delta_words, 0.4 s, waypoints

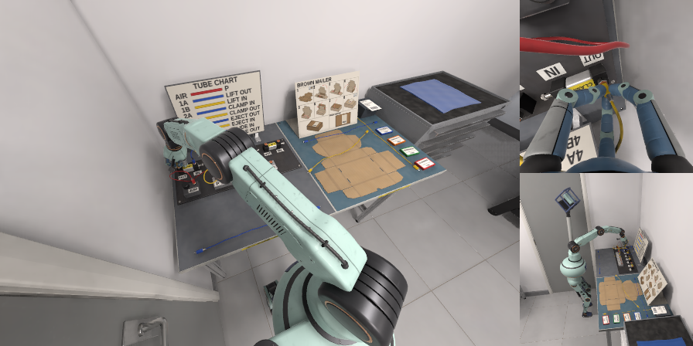R -393 633 532, -32 94 15, -85 -35 39, 5, tips 0 -9 145, 10 7 146, -8 7 146. Base. Head -20 53. Camera 709, 0 80 60, 100 0 0

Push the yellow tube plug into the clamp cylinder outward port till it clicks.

R left 1 up 2 tipaway 0 open 21t500522487i470481475m529482475 B500500500
